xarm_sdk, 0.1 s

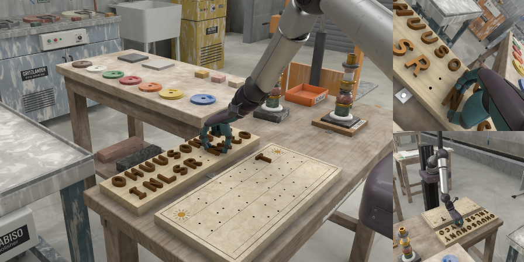R 675 -59 47, 0 0 -100, 95 31 0, 42, tips 15 18 124, 24 76 125, 6 73 125, -10 41 63, -21 40 57. Base. Camera -52 713 601, 66 -62 -43, -68 -73 1
arm.set_servo_cartesian([675.2, -59.2, 47.1, -179.8, -0.1, 108.2])
arm.set_gripper_position(371)
arm.move_thumb(15.0, 17.7, 124.1)
arm.move_index(23.7, 76.2, 125.1)
arm.move_middle(6.5, 73.1, 125.2)
arm.move_ring(-9.7, 40.8, 63.3)
arm.move_little(-21.2, 39.6, 56.8)
base.move(0.0, 0.0, 0.0)

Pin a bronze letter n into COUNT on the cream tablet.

arm.set_servo_cartesian([672.4, -60.0, 66.0, -179.8, -0.1, 108.2])
arm.set_gripper_position(236)
arm.move_thumb(16.1, 28.7, 122.6)
arm.move_index(23.5, 69.9, 124.3)
arm.move_middle(6.4, 66.9, 123.2)
arm.move_ring(-9.7, 40.8, 60.4)
arm.move_little(-20.7, 40.1, 54.9)
base.move(-0.1, 0.0, 0.0)
